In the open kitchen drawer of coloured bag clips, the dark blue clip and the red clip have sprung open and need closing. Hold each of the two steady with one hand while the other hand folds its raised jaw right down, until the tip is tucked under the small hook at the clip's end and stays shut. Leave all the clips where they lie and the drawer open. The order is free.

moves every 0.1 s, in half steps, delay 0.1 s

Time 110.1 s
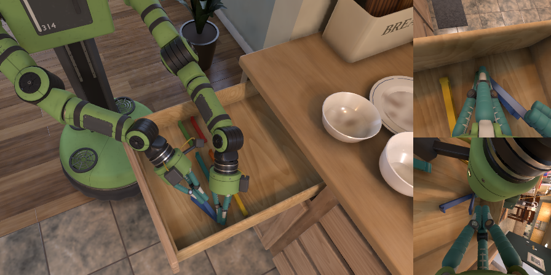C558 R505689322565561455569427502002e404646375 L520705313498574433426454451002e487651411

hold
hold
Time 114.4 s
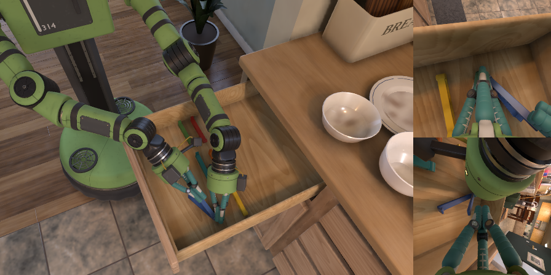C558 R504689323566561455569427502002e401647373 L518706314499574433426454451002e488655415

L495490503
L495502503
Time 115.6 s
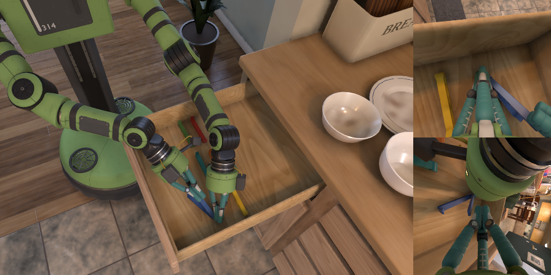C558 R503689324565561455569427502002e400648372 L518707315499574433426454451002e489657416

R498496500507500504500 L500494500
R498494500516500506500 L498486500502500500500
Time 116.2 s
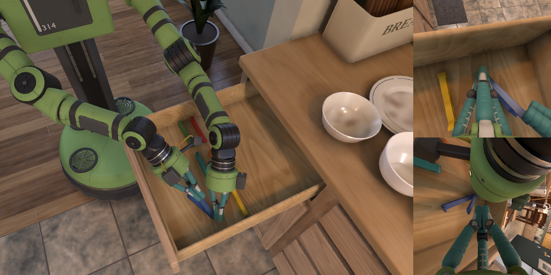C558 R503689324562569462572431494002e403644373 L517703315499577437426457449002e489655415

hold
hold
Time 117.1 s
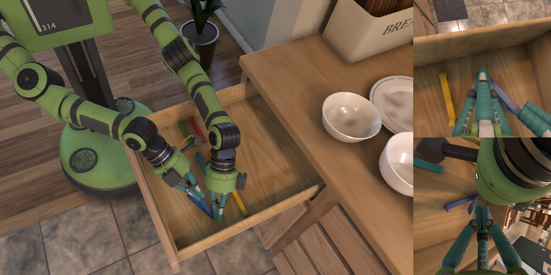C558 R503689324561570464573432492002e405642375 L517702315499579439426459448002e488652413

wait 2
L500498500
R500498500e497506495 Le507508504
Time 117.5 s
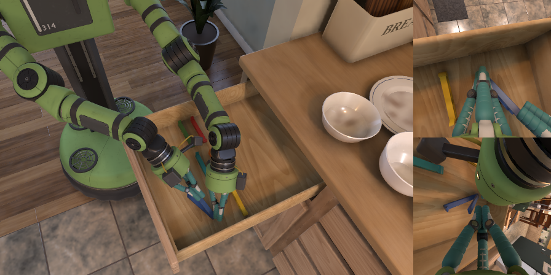C558 R503689324561570464573432492002e405642375 L517702315499579439426459448002e488651413

Re494510493
Re493518487 Le512526507
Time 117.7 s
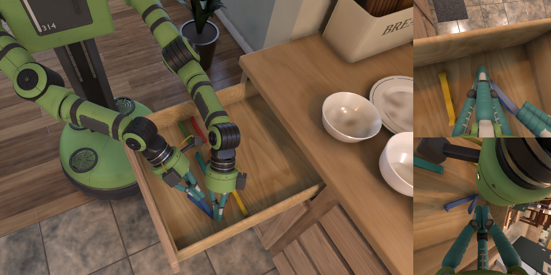C558 R503689324561570464573432492002e405643375 L517702315499579439426459448002e488652413

Re493522487 Le510532508
Re493526487 L500500502e512538507
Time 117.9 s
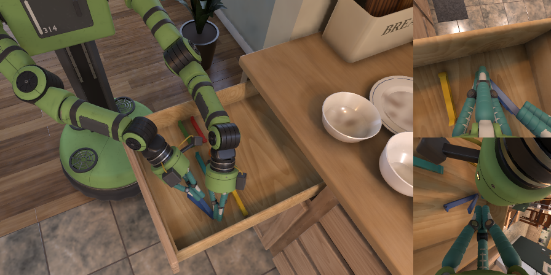C558 R503689324561570464573432492002e404644374 L517702315499579439426459448002e489653413

Re493528487 Le512538505
Re493528489 Le511538503
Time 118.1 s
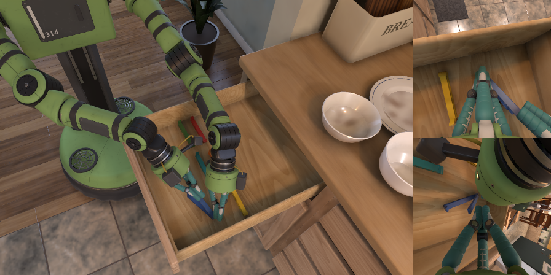C558 R503689324561570464573432492002e404646373 L517702315499579439426459448002e490656414

Re496530491 Le509536502
Re498528492 Le508534500
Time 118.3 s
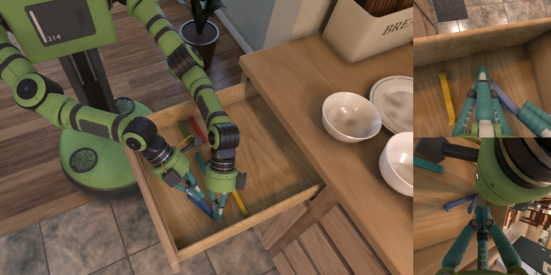C558 R503689324561570464573432492002e403648372 L517702315499579439426459448002e491660414

R500500500e499526494 Le506530501
R500500500e499520494 Le506526499
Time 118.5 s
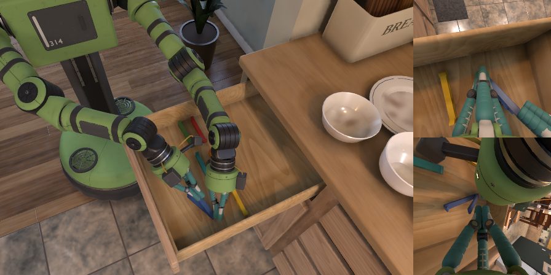C558 R503689324561570464573432492002e403651371 L517702315499579439426459447002e492663414

Re501516498 L500502500
hold
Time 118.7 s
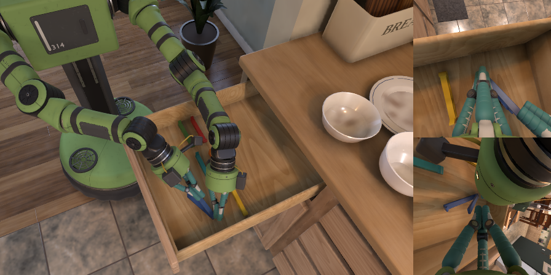C558 R503689324561570464573432492002e403653371 L517702315499579439426459448002e492665414

hold
hold
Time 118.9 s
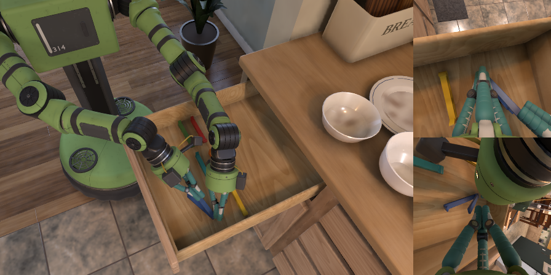C558 R503689324561570464573432492002e403654370 L517702315499579439426459448002e493667414

hold
hold
R500504500 L500502500500500502500
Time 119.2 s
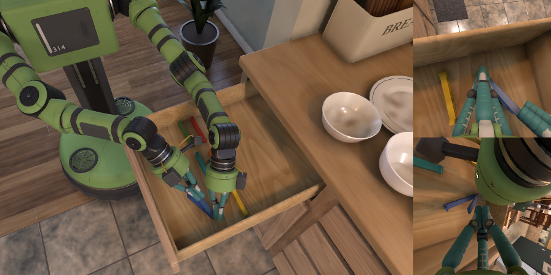C558 R503689324561570464573432492002e403654371 L517702315499579439426459448002e493666414

R499510502 L498504499508502506500
R497518503 L496506499515504509500
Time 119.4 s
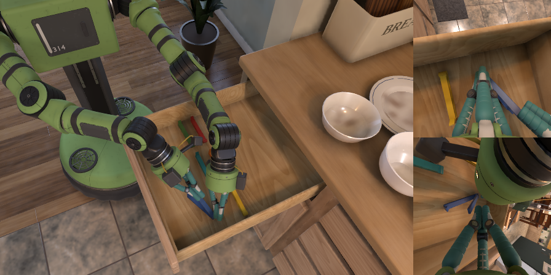C558 R503689324561570464573432492002e403654371 L517702315498579439426458447002e493666414

R495522503 L496508499515506509500
R494524501 L496510501
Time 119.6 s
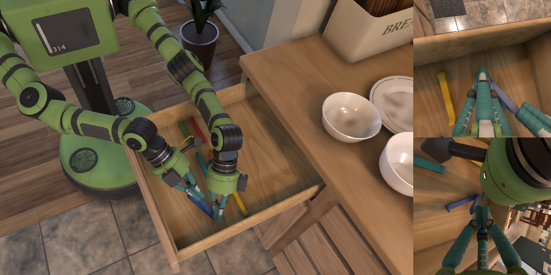C558 R503690324561570464573432492002e403655370 L517703315495582443426458447002e491663412

R497518503 L499512502
R499514502 L500512502
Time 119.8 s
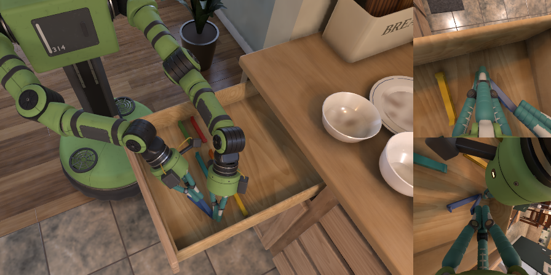C558 R502692324561570464573432492002e402656370 L516704315493583445426459447002e489658409

L502510501
R498504500 L500508500
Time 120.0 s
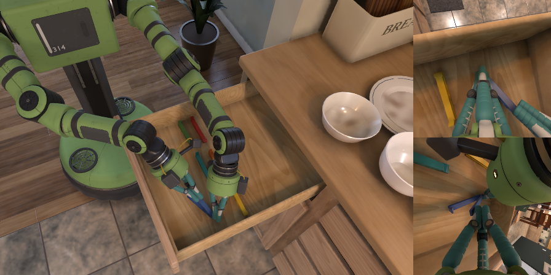C558 R502693325561570464573432492002e401657370 L517705315493583445426459447002e489658409

L500506500
L500506500
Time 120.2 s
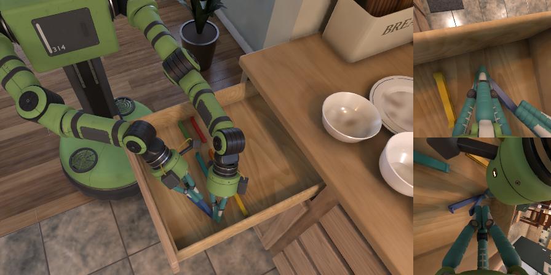C558 R502693325561570464573432492002e401657369 L516705315493583445426459447002e489658409

L500508500
L500508500
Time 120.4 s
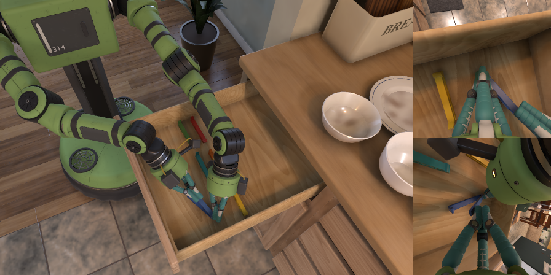C558 R502693325561570464573432492002e401657369 L516705315493583445426459447002e488658409

hold
L500508500
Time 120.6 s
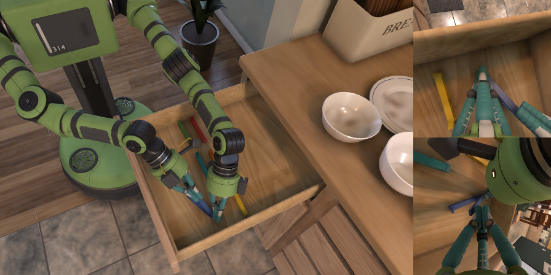C558 R502693325561570464573432492002e401657369 L516706315493583445426459447002e488658409

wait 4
R501502498
hold
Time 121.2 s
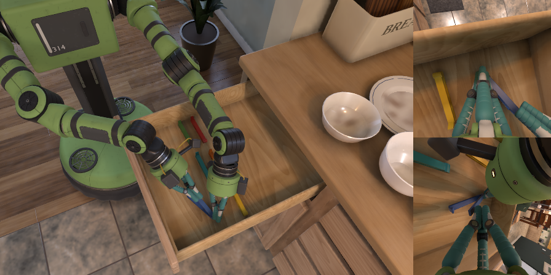C558 R502693325561570464573432492002e401657369 L516706315493583445426458447002e488658408

hold
hold
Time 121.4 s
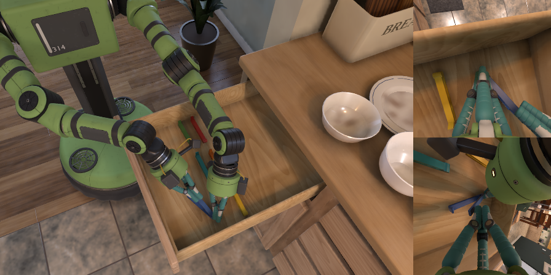C558 R502694325561570464573432492002e401657369 L516706315493583445426458447002e488658408

R498510500
R495522503
R491540506
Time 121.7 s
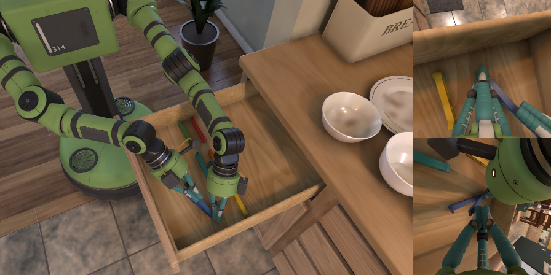C558 R502694325561570464573432492002e401657369 L516706315493583445426458447002e488658408

R490552509
R493550506
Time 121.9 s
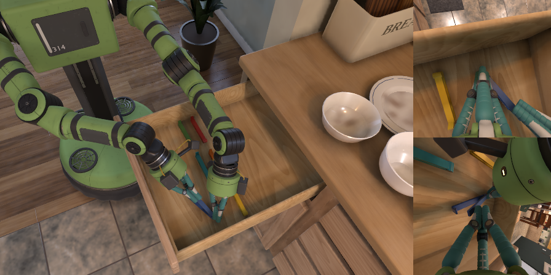C558 R501697326561570464573432492002e400659369 L516706315493583445426458447002e488658408

R498540500
R501530498
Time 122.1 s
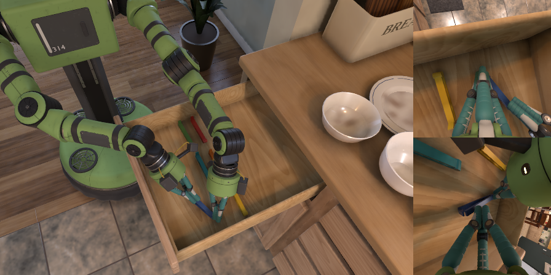C558 R500701326561570464573432492002e399662368 L516706315493583445426459447002e488658408

R501526498 L500508500
R501524498
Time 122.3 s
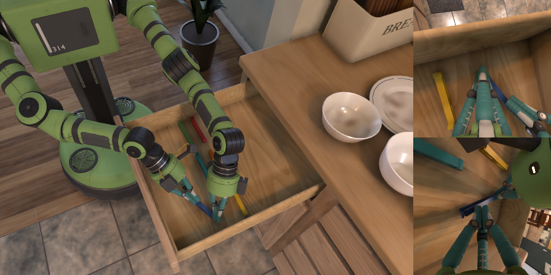C558 R500702326562570464573432493002e399662369 L516705315494583444426459447002e488658408

hold
hold
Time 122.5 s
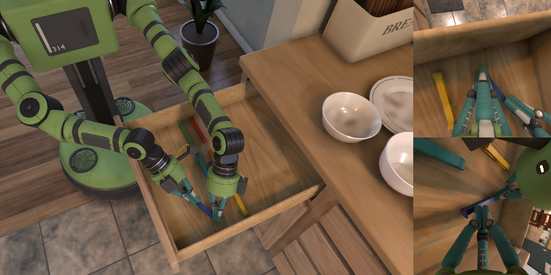C558 R500703326562570464573432493002e399663369 L516706315494583444426459447002e488658408

hold
R501500498 L500502500
R501486498 L499492502
R496464501 L500472508
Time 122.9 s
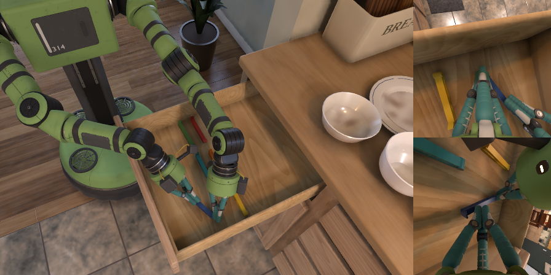C558 R500703326562570464573432493002e399663369 L516705315494583444426459447002e488658408

R487440505501500498500 L502452516
R470428505504502493500 L510440524
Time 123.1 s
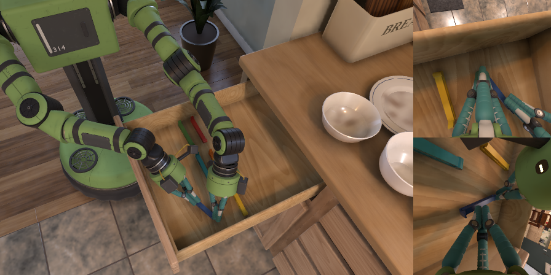C558 R500702326561570464573432492002e399662369 L516705315493583445426459447002e489660409

R452426499507504486500 L517440529
R432424490509506479500 L529438532
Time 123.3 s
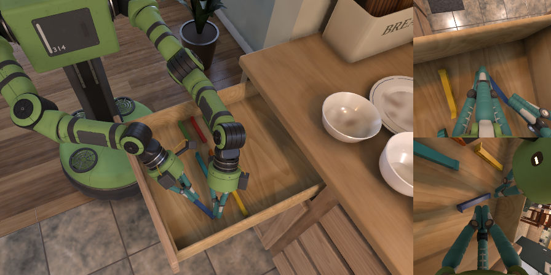C558 R499696327562570464572431492002e396661366 L517700317494583445426459447002e492661412

R414420486511508477500 L536432536
R397422482511510479500 L536428538
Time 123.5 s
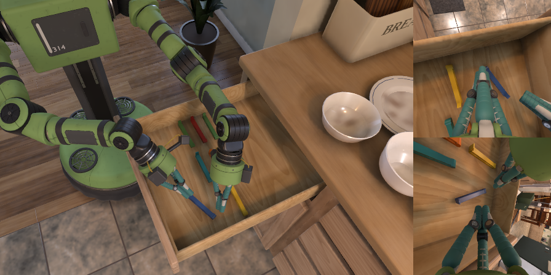C558 R494690326565567465568428489002e389661361 L519695319494583445426459447002e494660413

R386430479511510485500e386508456 L536428538
R378452472508508492500e387512466 L536432538
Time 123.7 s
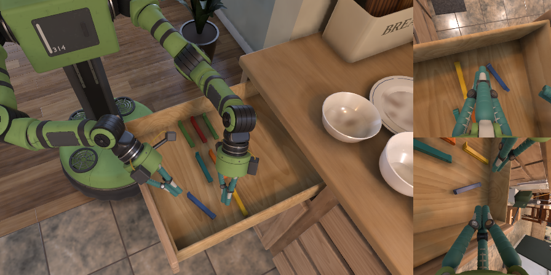C558 R486683325569564465563424485002e379662356 L522689322493583445426459447002e497659415

R373478470508506498500 L536432536
R380522474506506507500 L536432536
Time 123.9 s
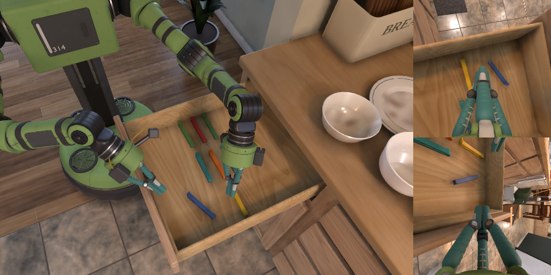C558 R476678323570562464560422482002e370662353 L525683326493583445426459447002e499656417

R394558481506506515500 L534432537
R428576491504504517500 L528444530
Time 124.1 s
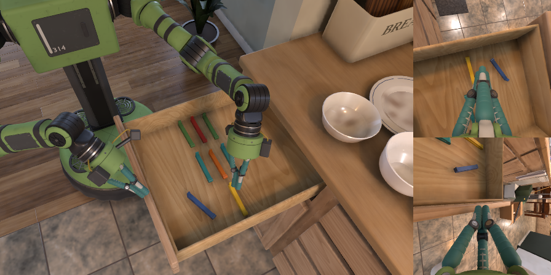C558 R466678320569563464560423479002e361664351 L528677329493583445426459447002e501654418

R460574497504502516500 L522462521
R500552508 L511482512
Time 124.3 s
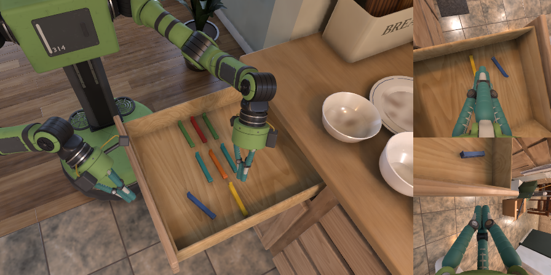C558 R458684319565567464563426477002e355666351 L531672332493583445426459447002e502651419

R524532515 L505492505
R531514515
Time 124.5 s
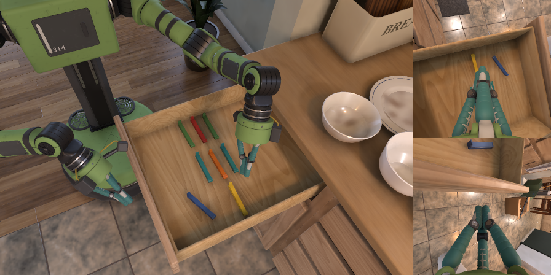C558 R457689320563569465566428477002e354667352 L532670333493583445426459447002e503649420

hold
hold
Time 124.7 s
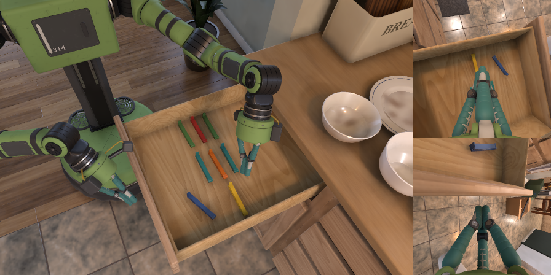C558 R460691321562570465566429476002e357668352 L532669333493583445426459447002e503649420

hold
hold
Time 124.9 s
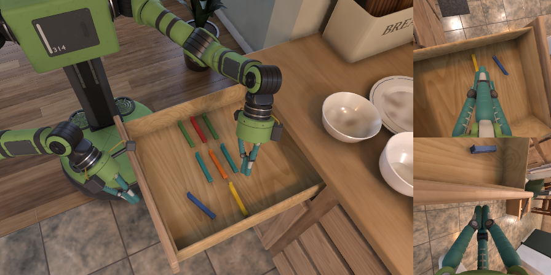C558 R460691321562570464566429476002e358668352 L532669333493583445426459447002e503649420

hold
hold
L500500500
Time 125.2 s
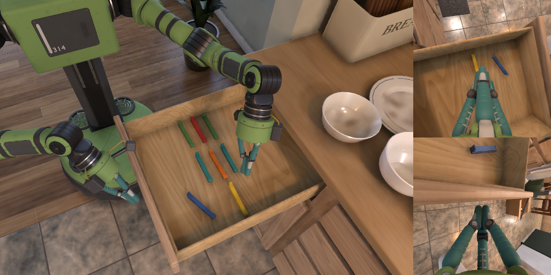C558 R460691322562570465566429476002e358668352 L532669333493583445426459447002e503649420

R500498502
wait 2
R500500500
hold
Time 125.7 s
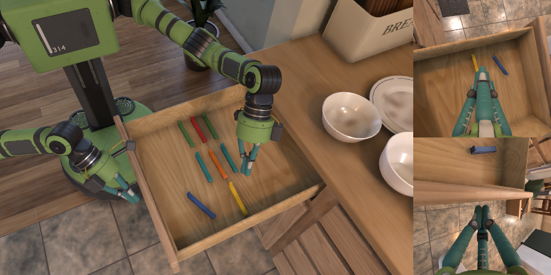C558 R461691322562570465566429477002e358668352 L532669333493583445426459447002e503649420

hold
R510502506
R523504511
R542504521
